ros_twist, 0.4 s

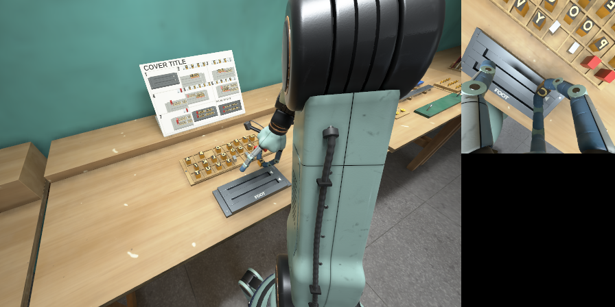R 243 -296 81, 21 12 -97, -26 -95 -17, 64, tips 0 -82 147, 17 11 147, -16 10 147. Base. Camera 27 146 577, 45 -57 -69, -78 -62 0

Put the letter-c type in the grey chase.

twist: {linear: {x: -0.064, y: -0.013, z: -0.023}, angular: {x: 0.00, y: -0.02, z: -0.01}}
gripper: {position: 0.049}
thumb: {thumb_x: 0.000, thumb_y: 0.000, thumb_z: 0.000}
index: {index_x: 0.000, index_y: 0.000, index_z: 0.000}
middle: {middle_x: 0.000, middle_y: 0.000, middle_z: 0.000}
cmd_vel: {linear: {x: 0.000, y: 0.000}, angular: {z: 0.000}}
